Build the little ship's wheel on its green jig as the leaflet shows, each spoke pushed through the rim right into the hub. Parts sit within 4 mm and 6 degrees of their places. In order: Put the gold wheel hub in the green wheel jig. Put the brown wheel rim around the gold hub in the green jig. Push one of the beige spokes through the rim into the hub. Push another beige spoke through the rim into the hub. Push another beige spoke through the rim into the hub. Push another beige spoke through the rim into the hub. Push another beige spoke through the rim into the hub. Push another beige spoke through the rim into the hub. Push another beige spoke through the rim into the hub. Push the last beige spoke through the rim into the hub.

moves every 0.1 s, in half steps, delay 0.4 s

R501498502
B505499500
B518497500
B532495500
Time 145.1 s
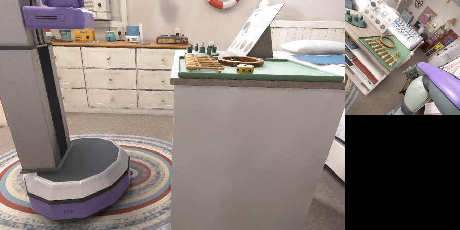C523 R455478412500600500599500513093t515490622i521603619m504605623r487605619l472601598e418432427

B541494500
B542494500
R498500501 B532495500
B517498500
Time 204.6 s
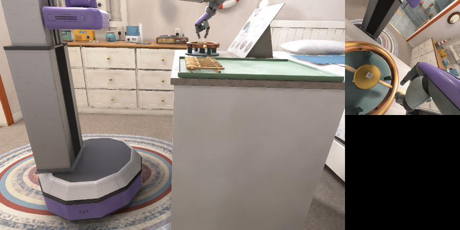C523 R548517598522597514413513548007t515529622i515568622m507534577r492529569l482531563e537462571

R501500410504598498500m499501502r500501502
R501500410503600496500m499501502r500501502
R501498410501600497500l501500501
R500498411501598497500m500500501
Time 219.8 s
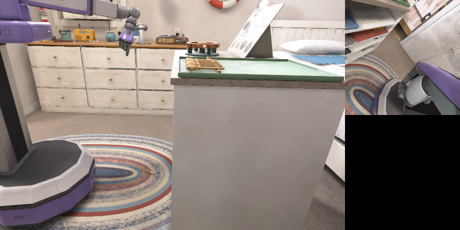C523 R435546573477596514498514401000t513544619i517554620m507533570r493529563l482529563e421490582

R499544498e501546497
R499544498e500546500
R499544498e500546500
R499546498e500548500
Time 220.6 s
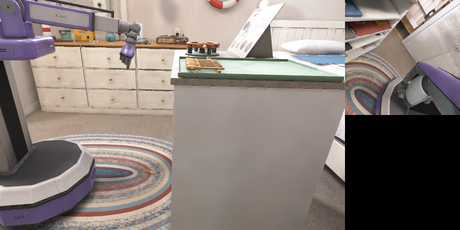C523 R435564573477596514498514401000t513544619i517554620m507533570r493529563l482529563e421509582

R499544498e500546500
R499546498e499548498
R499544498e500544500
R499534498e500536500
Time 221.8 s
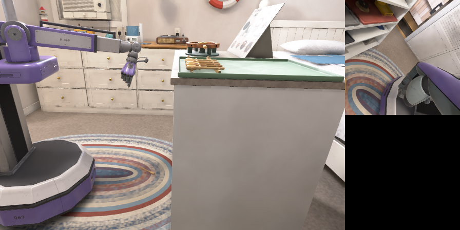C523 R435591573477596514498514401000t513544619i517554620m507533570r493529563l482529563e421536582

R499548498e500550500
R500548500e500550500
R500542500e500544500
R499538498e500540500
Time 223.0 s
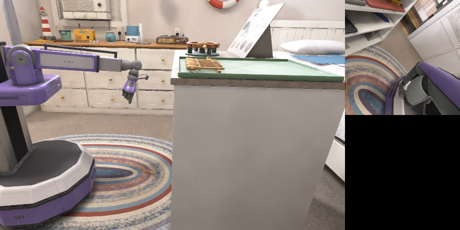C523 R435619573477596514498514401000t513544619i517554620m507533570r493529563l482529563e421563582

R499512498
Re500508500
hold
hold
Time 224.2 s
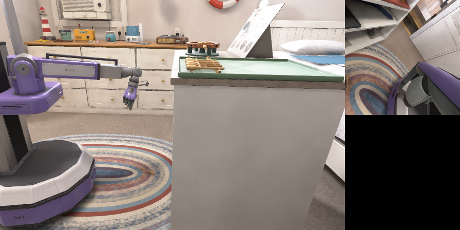C523 R436629573475596514504516401000t515534621i516563622m506535582r492530574l482530567e422572581

R538618501526422507500l500501502
R538618501528420506500l500501502
R538620501529416504500
R538618504530416501500
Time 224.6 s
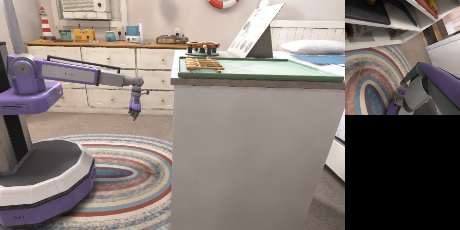C523 R442650573462591514541530414009t515527622i515567623m506537586r492532578l482532569e425587578

R535618503531416496500
R535620503533414490500
R534618501532414484500
R534618501532414475500
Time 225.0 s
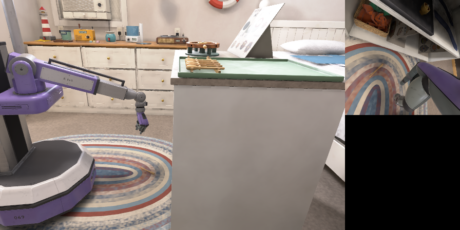C523 R450674574451587506578546457010t515527622i515567623m506537587r492532578l482532570e429607571

R532616502529418463500
R530614501524424454500
R524602499514436448500
R518590500506446445500
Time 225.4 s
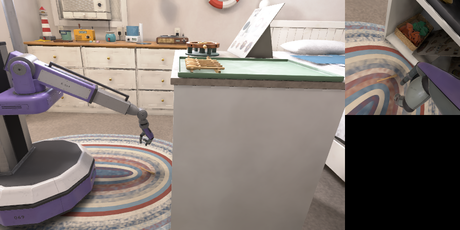C523 R457699574458591497589542521010t515527622i515567623m506537587r492532578l482532570e433629560

R513580500496454446500
R510576502486460449500
R504574503480468456500
R498574501480480470500
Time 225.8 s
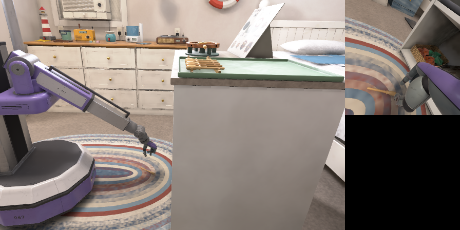C523 R463720575492600495576510564010t515527622i515567623m506537587r492532578l482532570e430652552

R497568499486488485500
R498550501491494496500
R501530502
hold
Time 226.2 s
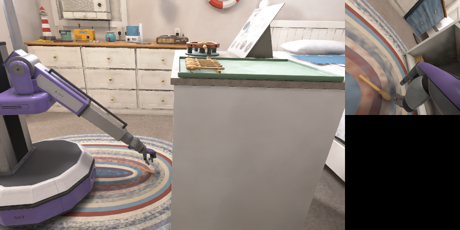C523 R465736574523596485560498580010t515527622i515567623m506537587r492532578l482532570e423669553

hold
R500498500
hold
hold
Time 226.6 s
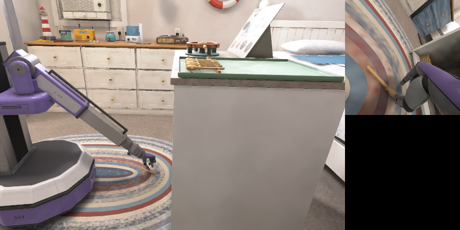C523 R465744574525595482558500581010t515527622i515567623m506537587r492532578l482532570e423676555

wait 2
R500508500
R499522498
R499534498499502498500
R500540500
R500534500
R500526500
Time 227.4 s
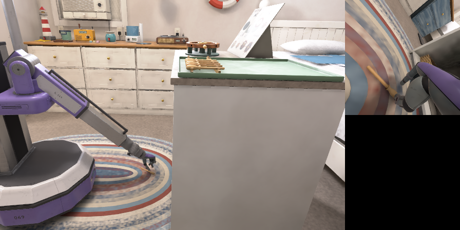C523 R465745574525595482558500581010t515527622i515567623m506537587r492532578l482532570e423678554

hold
R500502500
R500500500
hold
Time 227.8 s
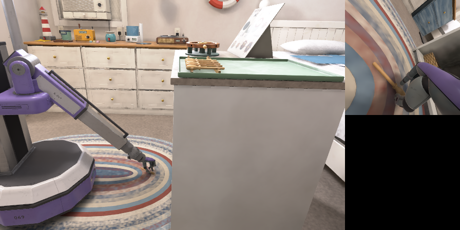C523 R465752574526595481559500581010t515527622i515567623m506537587r492532578l482532570e423685555

Rt501500500
Rt501503500i500496499
Rt501505500i501494499
Ri500497500
Rt501505500i500501500
Rt501505500i500501500
Rt501505500i500498500
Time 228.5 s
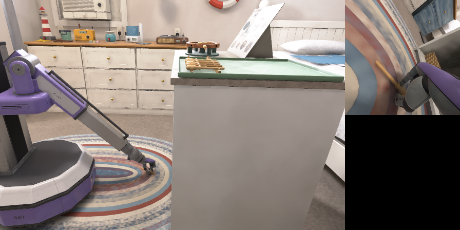C523 R465753574526595481559500581008t514528622i515565622m506537587r492532578l482532570e423686555

Rt501506500i500499500
Rt501506500
Rt501506500i500498500
Rt502507499i501495499
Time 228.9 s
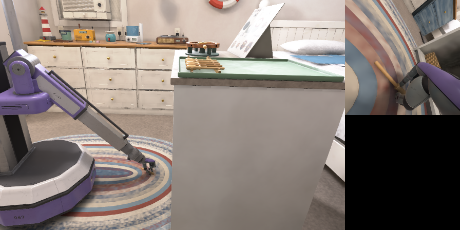C523 R465753574526595481559500581003t514532622i516564622m506537587r492532578l482532570e423685555

Rt502504499i500499500
Rt503509496i501494499m500499499r500499498l500500499
Rt503515494i502488497m500498496r500499496l501499496
Rt503516493i502484496
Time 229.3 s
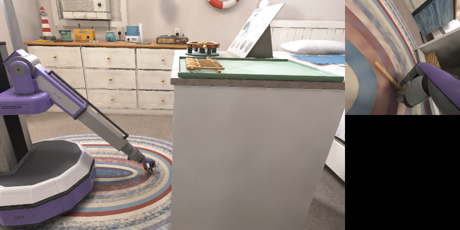C523 R465753574526595481559500581000t513535623i516563622m506537587r492532578l482532570e423685555

R500490500m500498496r500499496l502499496
R500472500t503516494m501498496r500499496l502500496
R500446500t503515495i502489497m501498496r500499496l501500496
R496426500t502510497i501494499m500499496r500499496l501499496
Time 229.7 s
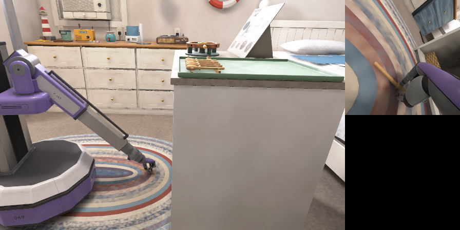C523 R465753574526595481559500581000t514537622i516562622m506535585r492531576l482532567e423686555

R488412499504502503500t502509497i501495499m500499496r500499496l500499496
R479408499510506506500t502508497m500499496r500499496l500500498
R472404498518514518500t502509496i501492498m500499496r500499496l500501499
R468396498523522533500t502511496i501490498m500499496r500500496l500501499
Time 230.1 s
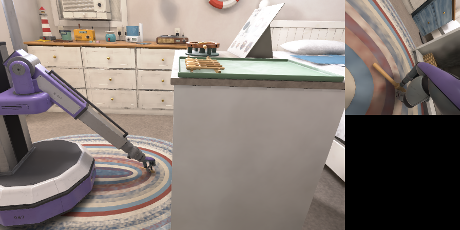C523 R465746574526595481559500581000t514537622i516561622m507534580r492530571l483531562e422677555

R465392497522532545500t502513495i502488497m500499496
R468394498517542552500t502514495i502486496m500500496r500500497l501500499
R470396497508550556500t502516494i502485496r500500497
R468392498497560557500m500501498
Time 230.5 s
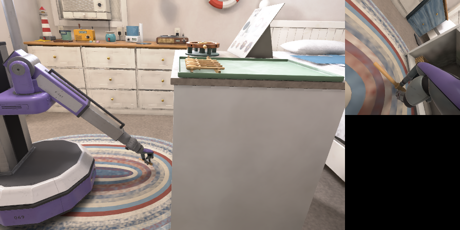C523 R460727574517598488564498577000t514537622i516562622m507533576r492529567l483531559e420657552

R465384497485572555500m500500498
R462380499474580547500
R460378500470582538500
R457376499467586528500
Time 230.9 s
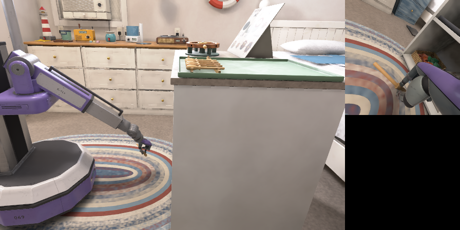C523 R452706574479598499582518555000t514537622i516561622m507532571r492529565l483531557e423634553

R454376498465588520500
R453376499463588512500
R453378501465584506500
R453378501466582504500
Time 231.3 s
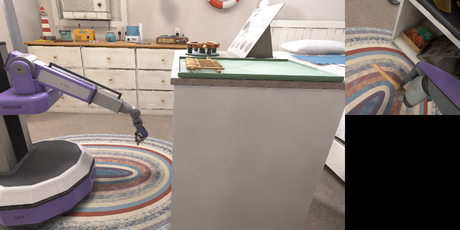C523 R443681574451587504587549500000t514537622i516560622m507532570r492529565l483531557e421610563

R452378502467582501500
R449376501468582498500
R450378503470578497500
R453384504471568496500
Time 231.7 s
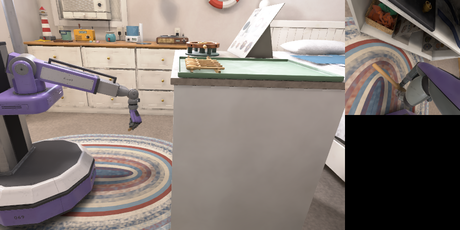C523 R434656574452587514565546439000t513537622i516560622m507532570r492529565l483531557e415589572

R457394504474558497500
R468420503481544498500
R479448502488528499500
R489476501494512501500
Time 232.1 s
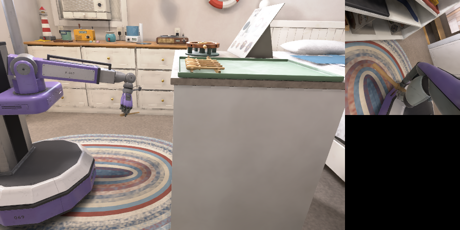C523 R424632574465592518520527406000t513537622i516560622m507532570r492529565l483531557e410571579

R496490502
Rt503514495i501489497
R500500500501500502500t503509497i501494499
Rt503508497i501495499m500500501l500500501
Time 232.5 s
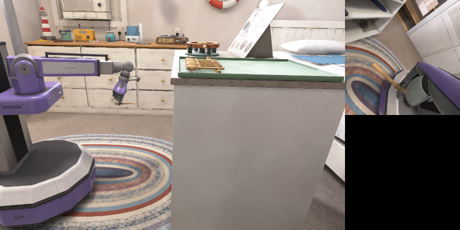C523 R418617574473595516494515401000t513537622i516560622m507532570r492529565l483531557e408562581

Rm500500502r499501499l500500502
Rm500500503r499501500l500500503
Rt501508498
hold
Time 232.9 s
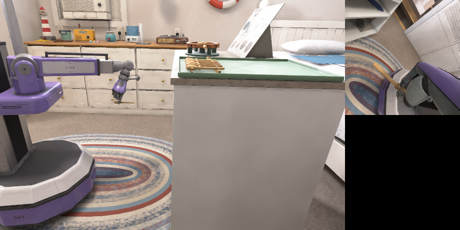C523 R418617574472595515493514401000t514537622i516561622m507532570r492529565l483531557e409562581

R500496500
R500492500
R499486498e500488500
R499480498e500480500
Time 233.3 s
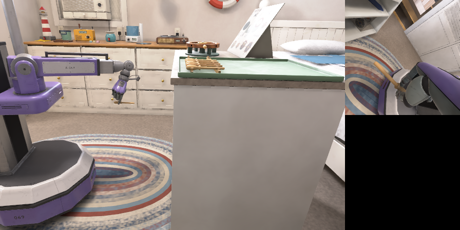C523 R418617574472595515493514401000t515536623i516561622m507532573r492530566l483531559e409562581

R499472498e500472500
R499466498e501466502
R499460498e500462500
R499452498e503454501
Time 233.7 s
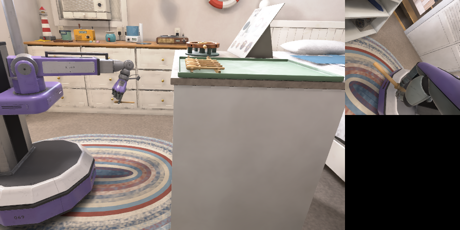C523 R418615574472595515493514401000t514536623i516561622m507532573r492530566l483531559e409560581

R500446500e500450500
R499450498e500452500
R499452498e500454500
R499456498e500458500
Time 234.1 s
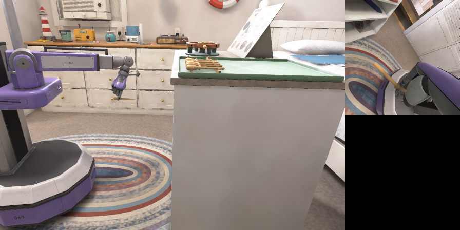C523 R418608574472595515493514401000t514536623i516561622m507532573r492530566l483531559e409552581

R500462500e500462500
R499458498e500458500
R499450498e500452500
R499452498e500454500
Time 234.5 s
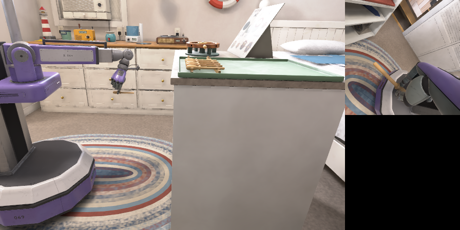C523 R418598574472595515493514401000t514536623i516561622m507532573r492530566l483531559e409542581

R499458498e500460500
R499464498t500509497m500501501e500464500
R499460498e502460499
R501454497e502454499
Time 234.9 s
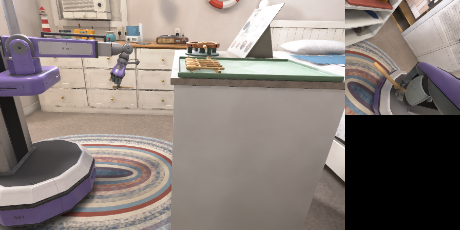C523 R418589574472595515493514401000t514536623i516561622m507532573r492530566l483531559e409533581

R501450497e502452499
R499452498e500454500
R499454498e500456500
R499456498e500458500
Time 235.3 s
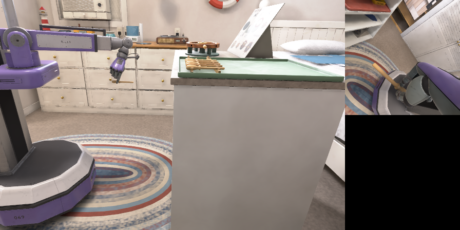C523 R418581574472595515493514401000t513536623i516561622m507533574r492530566l483531559e409525581

R499462498e500462500
R500458500e500458500
R500452500e501452502
R499448498e500450500
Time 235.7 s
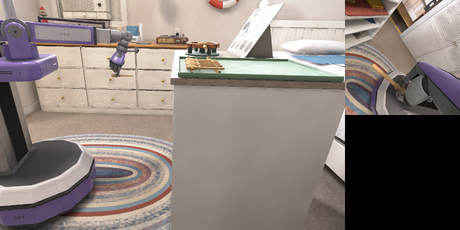C523 R418571574472595515493514401000t513536623i516561622m507533574r492530566l483531559e409516581

R499452498e500454500
R499456498e500458500
R499458498t502508497e500460500
R499458498e500460500
